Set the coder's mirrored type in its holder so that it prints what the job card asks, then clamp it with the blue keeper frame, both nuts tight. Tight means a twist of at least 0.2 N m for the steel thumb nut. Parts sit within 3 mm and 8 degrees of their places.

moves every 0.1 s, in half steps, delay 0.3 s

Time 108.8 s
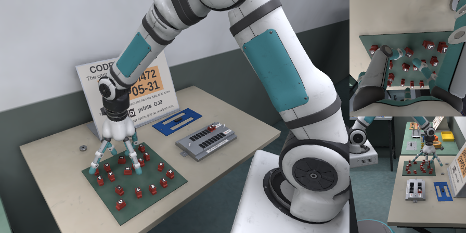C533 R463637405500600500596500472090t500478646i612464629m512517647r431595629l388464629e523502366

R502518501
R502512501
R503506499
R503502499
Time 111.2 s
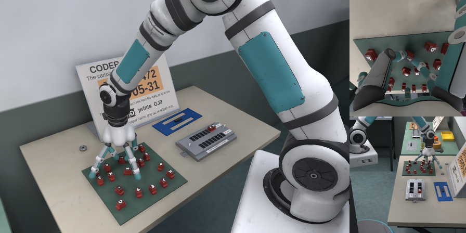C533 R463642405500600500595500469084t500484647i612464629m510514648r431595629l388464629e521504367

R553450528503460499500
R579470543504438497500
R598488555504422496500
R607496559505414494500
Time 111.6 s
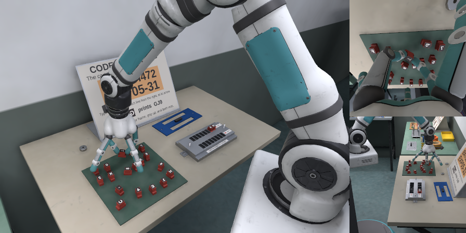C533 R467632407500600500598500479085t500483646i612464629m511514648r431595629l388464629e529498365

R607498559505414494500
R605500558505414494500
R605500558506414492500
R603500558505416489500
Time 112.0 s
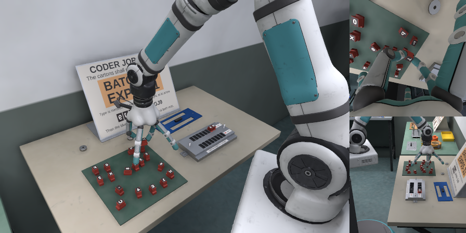C533 R487630419501600504593497536085t500483646i612464629m511514648r431595629l388464629e539493367

R601500557505418489500
R600500554504418488500
R602498555504418488500
R600500554504418487500
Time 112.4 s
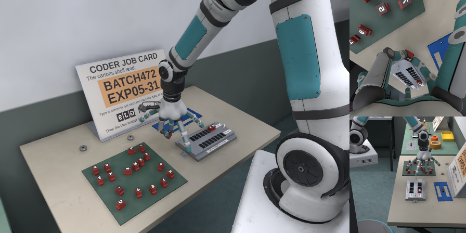C533 R510630431503600509554491584085t500483646i612464629m511514648r431595629l388464629e548491370

R600502556504420487500
R587506550503430486500
R563512535503448490500
R538514519502470492500
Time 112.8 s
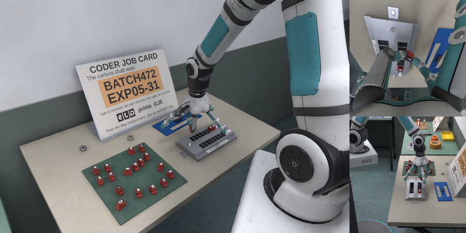C533 R531630443504599514495487599085t500483646i612464629m511514648r431595629l388464629e556491374

R516508508502488496500
R504502502
hold
hold
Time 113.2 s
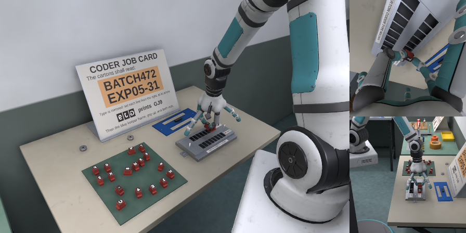C533 R543633450505599516462487592085t500483646i612464629m511514648r431595629l388464629e558493378

hold
hold
hold
R499498497
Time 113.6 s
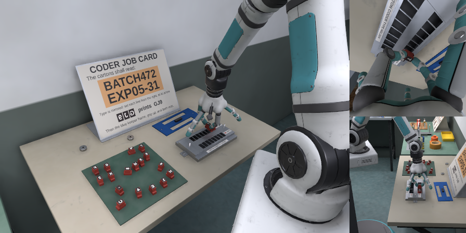C533 R543633450505599516462487591085t500483646i612464629m511514648r431595629l388464629e558493378

hold
R499498497
hold
hold
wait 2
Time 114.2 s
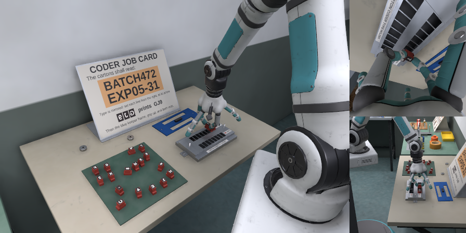C533 R543633450505599516462487591085t500483646i612464629m511514648r431595629l388464629e558493378

hold
R502504496506502505500
R503508495513506511500
R504510497
R503512499503502504500
R500510500
R501506498502500501500
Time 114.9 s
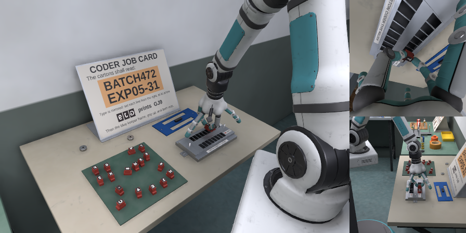C533 R543634450501598521465480592085t500483646i612464629m511514648r431595629l388464629e559492377

R500502496
R500500496500500500500
R500500496497500501500
R501500498495500502500
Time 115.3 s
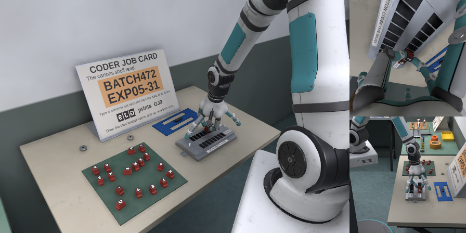C533 R543636450500597522465479592085t500483646i612464629m511514648r431595629l388464629e559493378

R502502501492500503500
R504504502487500503500t500501500m498499499
R504504504484500505500t500502500m498499500
R504504506483500507500m498499500
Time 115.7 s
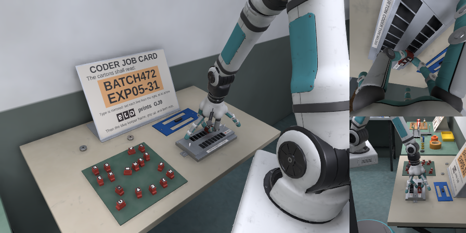C533 R543637449499598520466481592085t500483646i612464629m511514648r431595629l388464629e559493379

R502506505488500505500t500502500
R501508503492500503500m498497499
R502506501t500501500m498496498
hold
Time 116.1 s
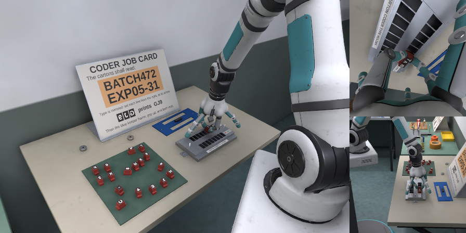C533 R543638450496600509466490594084t500484647i612464629m509514649r431595629l388464629e560496383

hold
R503494499
R503482499503500499500
R502478496511500496500
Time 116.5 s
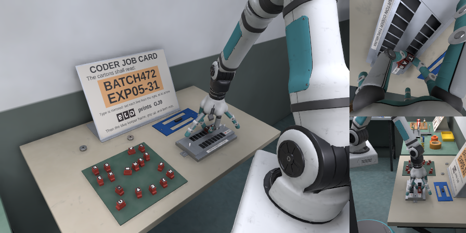C533 R543638450495600506466493594084t500484647i612464629m510513649r431595629l388464629e560496384

R498480495519500494500t500499499
R499484493521500493500m498496498
R498486495519500494500t500499499
R499490497511500496500t500501499m499496498
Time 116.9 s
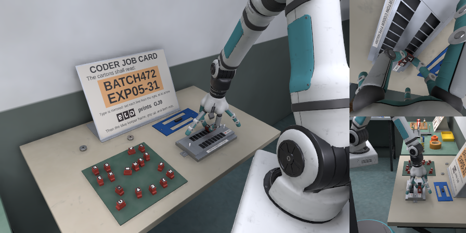C533 R543635450497599511466488593084t500484648i612464629m509514648r431595629l388464629e560494380

R499496497505500498500t500503499
Rm499496498
hold
hold
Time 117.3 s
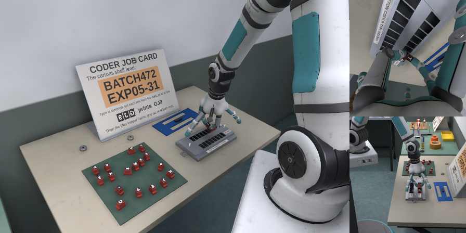C533 R543633450500598522466480592084t500481647i612464629m509512648r431595629l388464629e560492376

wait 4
R501494498
R501474498
R497456496
R471460481495500502500
